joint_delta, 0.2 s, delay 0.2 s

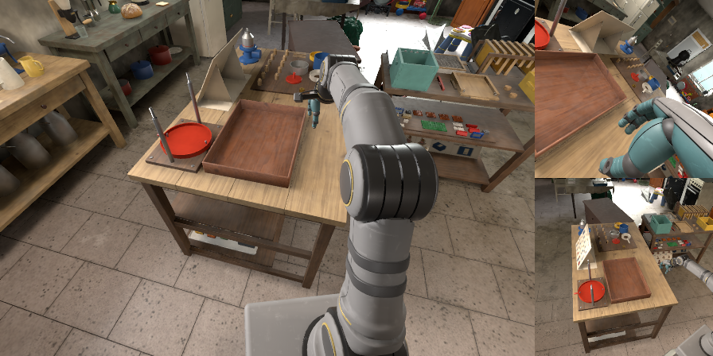R joints -1 22 -9 78 5 43 -3, 604 -43 319, 0 0 -100, 100 -10 1, 46, tips 12 10 104, 18 69 105, 3 69 105. Torso joints 572. Base. Head -6 49. Camera 17 150 741, 66 -7 -75, -10 -99 0

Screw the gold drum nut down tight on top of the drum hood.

R499500500500500500501500t500500500i500500500m500501500 B508408553
